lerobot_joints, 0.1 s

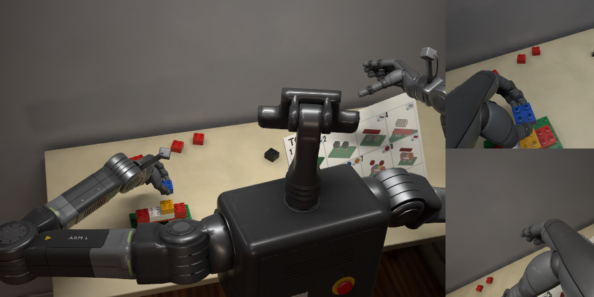R joints 14 57 48 136 81 -86 87, 370 -335 383, 51 74 -43, 82 -57 -1, 96, tips 15 -12 123, 21 106 124, 4 106 125, -13 107 122, -28 104 102. L joints 74 68 -82 126 59 -43 69, 434 155 112, -6 -48 -87, -99 12 0, 25, tips 15 -25 124, 22 -65 125, 6 -65 124, -10 -42 56, -22 -42 51. Torso joints 249. Base. Camera -701 433 1297, 69 -26 -67, -33 -94 3
{"right_j1.pos": 13.6, "right_j2.pos": 56.8, "right_j3.pos": 47.9, "right_j4.pos": 136.2, "right_j5.pos": 81.2, "right_j6.pos": -86.1, "right_j7.pos": 87.2, "right_grip.pos": 100, "right_thumb_x.pos": 14.9, "right_thumb_y.pos": -12.0, "right_thumb_z.pos": 123.1, "right_index_x.pos": 21.1, "right_index_y.pos": 105.6, "right_index_z.pos": 124.2, "right_middle_x.pos": 3.9, "right_middle_y.pos": 106.3, "right_middle_z.pos": 125.3, "right_ring_x.pos": -12.5, "right_ring_y.pos": 106.7, "right_ring_z.pos": 121.6, "right_little_x.pos": -28.2, "right_little_y.pos": 104.4, "right_little_z.pos": 102.2, "left_j1.pos": 74.3, "left_j2.pos": 68.1, "left_j3.pos": -81.6, "left_j4.pos": 125.9, "left_j5.pos": 59.0, "left_j6.pos": -43.1, "left_j7.pos": 69.2, "left_grip.pos": 26, "left_thumb_x.pos": 14.9, "left_thumb_y.pos": -25.2, "left_thumb_z.pos": 123.9, "left_index_x.pos": 22.0, "left_index_y.pos": -65.1, "left_index_z.pos": 125.2, "left_middle_x.pos": 6.0, "left_middle_y.pos": -65.4, "left_middle_z.pos": 124.4, "left_ring_x.pos": -9.9, "left_ring_y.pos": -42.0, "left_ring_z.pos": 56.3, "left_little_x.pos": -21.9, "left_little_y.pos": -41.6, "left_little_z.pos": 50.8, "t1.pos": 249.1, "forward.pos": 0.0, "left.pos": 0.0, "turn_left.pos": 0.0}

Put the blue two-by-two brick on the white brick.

{"right_j1.pos": 13.8, "right_j2.pos": 57.0, "right_j3.pos": 47.9, "right_j4.pos": 136.2, "right_j5.pos": 81.2, "right_j6.pos": -86.1, "right_j7.pos": 87.3, "right_grip.pos": 100, "right_thumb_x.pos": 14.9, "right_thumb_y.pos": -12.0, "right_thumb_z.pos": 123.1, "right_index_x.pos": 21.1, "right_index_y.pos": 105.6, "right_index_z.pos": 124.3, "right_middle_x.pos": 3.9, "right_middle_y.pos": 106.3, "right_middle_z.pos": 125.3, "right_ring_x.pos": -12.6, "right_ring_y.pos": 106.7, "right_ring_z.pos": 121.6, "right_little_x.pos": -28.2, "right_little_y.pos": 104.3, "right_little_z.pos": 102.2, "left_j1.pos": 73.1, "left_j2.pos": 75.3, "left_j3.pos": -82.8, "left_j4.pos": 128.4, "left_j5.pos": 60.2, "left_j6.pos": -39.5, "left_j7.pos": 66.7, "left_grip.pos": 11, "left_thumb_x.pos": 19.8, "left_thumb_y.pos": -65.5, "left_thumb_z.pos": 105.1, "left_index_x.pos": 20.2, "left_index_y.pos": -42.6, "left_index_z.pos": 116.2, "left_middle_x.pos": 5.7, "left_middle_y.pos": -46.5, "left_middle_z.pos": 115.5, "left_ring_x.pos": -10.0, "left_ring_y.pos": -42.2, "left_ring_z.pos": 56.0, "left_little_x.pos": -21.6, "left_little_y.pos": -41.7, "left_little_z.pos": 50.5, "t1.pos": 248.5, "forward.pos": -0.2, "left.pos": 0.2, "turn_left.pos": 0.0}
